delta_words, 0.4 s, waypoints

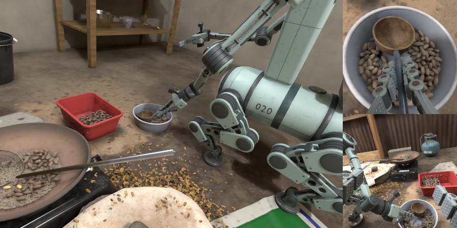R 140 208 1167, -50 11 -86, -78 38 50, 116. L 39 569 975, -64 76 6, -27 -30 92, 9. Camera 646, 9 50 86, 98 -18 0

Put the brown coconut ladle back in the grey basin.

R right 0 L down 13 near 1 tipaway 0 close 9
